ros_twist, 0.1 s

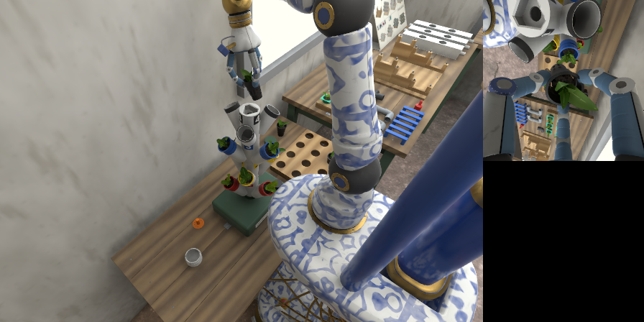R 436 -82 516, -26 6 -96, 88 -39 -26, 40, tips 0 -27 146, 25 14 146, -25 14 146. Base. Camera -10 454 980, 44 -47 -77, -76 -65 -3

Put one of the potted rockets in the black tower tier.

twist: {linear: {x: 0.124, y: 0.187, z: 0.123}, angular: {x: -0.26, y: 0.07, z: -0.79}}
gripper: {position: 0.026}
thumb: {thumb_x: 0.000, thumb_y: 0.000, thumb_z: 0.000}
index: {index_x: 0.000, index_y: 0.000, index_z: 0.000}
middle: {middle_x: 0.000, middle_y: 0.000, middle_z: 0.000}
cmd_vel: {linear: {x: 0.000, y: 0.000}, angular: {z: 0.00}}
